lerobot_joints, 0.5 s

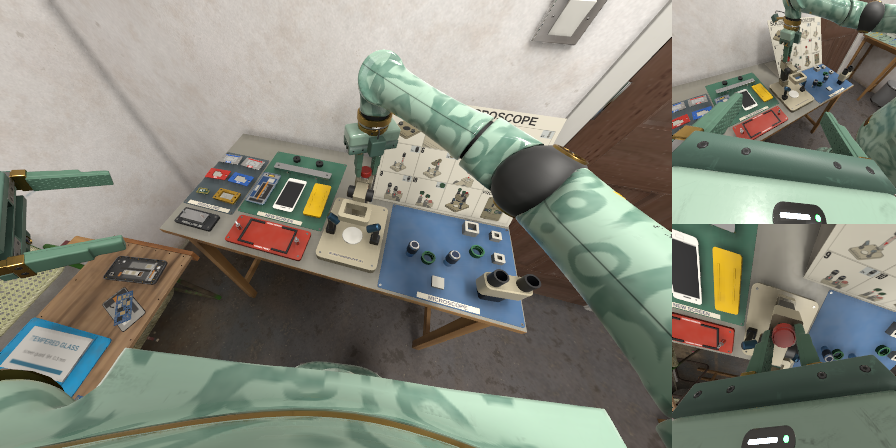R joints 85 2 -71 54 109 -119 -111, 589 -21 939, 0 1 -100, 34 -94 -1, 30. L joints -27 39 68 141 -89 91 -68, 301 331 1097, 60 -70 -38, -78 -62 -10, 110. Torso joints 306. Base. Camera 150 8 1330, 56 6 -82, 11 -99 0
{"right_j1.pos": 85.4, "right_j2.pos": 1.7, "right_j3.pos": -71.0, "right_j4.pos": 54.3, "right_j5.pos": 109.0, "right_j6.pos": -118.8, "right_j7.pos": -110.6, "right_grip.pos": 27, "left_j1.pos": -26.9, "left_j2.pos": 38.8, "left_j3.pos": 67.7, "left_j4.pos": 141.0, "left_j5.pos": -88.8, "left_j6.pos": 91.5, "left_j7.pos": -67.8, "left_grip.pos": 100, "t1.pos": 305.6, "forward.pos": 0.0, "left.pos": 0.0, "turn_left.pos": 0.0}

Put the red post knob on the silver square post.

{"right_j1.pos": 87.2, "right_j2.pos": 1.5, "right_j3.pos": -75.0, "right_j4.pos": 52.7, "right_j5.pos": 111.2, "right_j6.pos": -115.8, "right_j7.pos": -67.9, "right_grip.pos": 1, "left_j1.pos": -26.8, "left_j2.pos": 38.9, "left_j3.pos": 67.6, "left_j4.pos": 140.9, "left_j5.pos": -88.8, "left_j6.pos": 91.4, "left_j7.pos": -67.7, "left_grip.pos": 100, "t1.pos": 305.4, "forward.pos": 0.1, "left.pos": 0.0, "turn_left.pos": 0.0}
